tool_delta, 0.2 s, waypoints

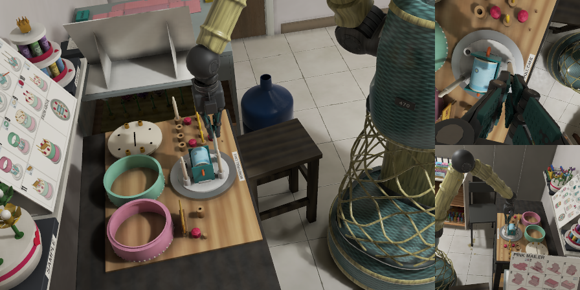R -116 931 1037, 0 100 1, 99 0 16, 6. Camera 1104, -8 69 72, 99 11 0

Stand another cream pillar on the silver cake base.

R500500501500500500494
